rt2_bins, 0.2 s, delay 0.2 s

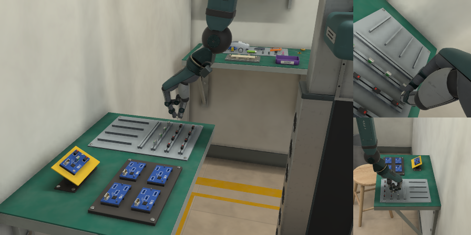R 40 -468 48, 1 7 -100, -8 -99 -7, 0, tips 15 40 125, 16 55 126, 6 44 71. Base. Camera 882 -258 427, -88 -22 -41, -24 97 0

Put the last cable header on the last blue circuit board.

0 128 128 128 128 128 128 254 128 128 128 128 128 128 128 128 128 128 128 128
